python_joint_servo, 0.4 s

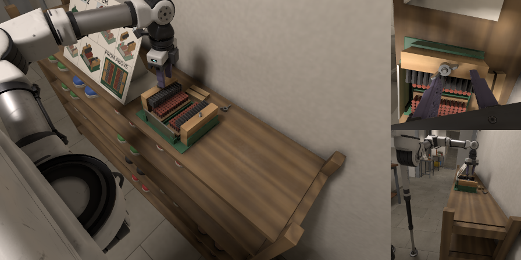R joints -87 109 86 103 70 88 51, 653 263 112, 1 0 -100, 93 38 1, 43. Torso joints 687. Base. Camera 265 -187 595, 48 38 -79, 66 -75 4
arm.servo_j([-1.512, 1.911, 1.508, 1.797, 1.225, 1.540, 0.890])
arm.gripper.move(0.043)
torso.move(0.687)
base.move(0.000, 0.000, 0.000)

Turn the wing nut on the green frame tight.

arm.servo_j([-1.566, 1.910, 1.517, 1.832, 1.225, 1.526, 0.810])
arm.gripper.move(0.044)
